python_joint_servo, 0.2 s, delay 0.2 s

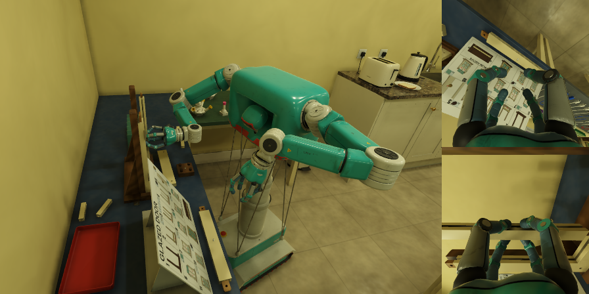R joints 51 37 -72 111 -32 -96 -42, 554 -190 973, 96 -26 0, 19 68 -71, 24, tips 0 -18 122, 20 0 122, 0 19 122, -19 0 122. L joints 59 85 -50 129 86 -74 32, 410 301 988, 29 -15 -95, -83 45 -33, 42, tips 0 27 123, 27 0 123, 0 -28 123, -28 0 123. Torso joints 435. Base. Camera 860 773 1585, -50 -67 -55, -83 55 7
right.servo_j([0.891, 0.654, -1.252, 1.942, -0.565, -1.682, -0.735])
right.gripper.move(0.024)
right.move_thumb(0.000, -0.018, 0.122)
right.move_index(0.020, 0.000, 0.122)
right.move_middle(0.000, 0.019, 0.122)
right.move_ring(-0.019, 0.000, 0.122)
left.servo_j([1.022, 1.479, -0.865, 2.256, 1.495, -1.291, 0.555])
left.gripper.move(0.042)
left.move_thumb(0.000, 0.027, 0.123)
left.move_index(0.027, 0.000, 0.123)
left.move_middle(0.000, -0.028, 0.123)
left.move_ring(-0.028, 0.000, 0.123)
torso.move(0.435)
base.move(0.000, 0.000, 0.000)

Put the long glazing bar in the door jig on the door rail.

right.servo_j([0.891, 0.650, -1.247, 1.903, -0.558, -1.646, -0.717])
right.gripper.move(0.009)
right.move_thumb(0.000, 0.002, 0.110)
right.move_index(-0.014, 0.002, 0.096)
right.move_middle(0.002, -0.014, 0.098)
right.move_ring(0.013, 0.002, 0.099)
left.move_thumb(0.000, 0.028, 0.123)
left.move_index(0.028, 0.000, 0.123)
left.move_ring(-0.029, 0.000, 0.123)
